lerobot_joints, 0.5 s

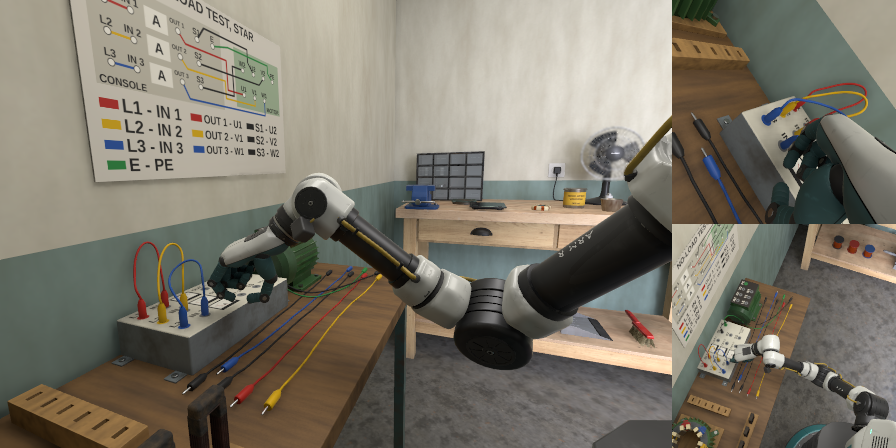R joints 33 31 107 38 -82 -10, 585 -350 84, 20 -6 -98, 93 32 17, 8, tips 18 31 106, 18 63 108, 7 44 74, -10 40 66, -21 39 59. Torso joints 246. Base. Camera 291 123 306, 25 -95 -17, -97 -25 -2
{"j1.pos": 32.5, "j2.pos": 31.3, "j3.pos": 106.6, "j4.pos": 37.6, "j5.pos": -82.1, "j6.pos": -9.8, "grip.pos": 8, "thumb_x.pos": 17.8, "thumb_y.pos": 30.8, "thumb_z.pos": 106.1, "index_x.pos": 17.7, "index_y.pos": 63.2, "index_z.pos": 108.0, "middle_x.pos": 6.6, "middle_y.pos": 43.9, "middle_z.pos": 74.0, "ring_x.pos": -10.0, "ring_y.pos": 40.4, "ring_z.pos": 66.1, "little_x.pos": -21.3, "little_y.pos": 39.1, "little_z.pos": 59.3, "t1.pos": 245.7, "forward.pos": 0.0, "left.pos": 0.0, "turn_left.pos": 0.0}

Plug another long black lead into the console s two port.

{"j1.pos": 29.5, "j2.pos": 29.9, "j3.pos": 108.6, "j4.pos": 42.2, "j5.pos": -84.9, "j6.pos": 10.5, "grip.pos": 8, "thumb_x.pos": 17.8, "thumb_y.pos": 30.0, "thumb_z.pos": 106.9, "index_x.pos": 17.6, "index_y.pos": 62.9, "index_z.pos": 108.0, "middle_x.pos": 6.5, "middle_y.pos": 44.0, "middle_z.pos": 74.2, "ring_x.pos": -10.0, "ring_y.pos": 40.4, "ring_z.pos": 66.3, "little_x.pos": -20.7, "little_y.pos": 39.1, "little_z.pos": 59.4, "t1.pos": 245.7, "forward.pos": -0.1, "left.pos": 0.0, "turn_left.pos": 0.0}
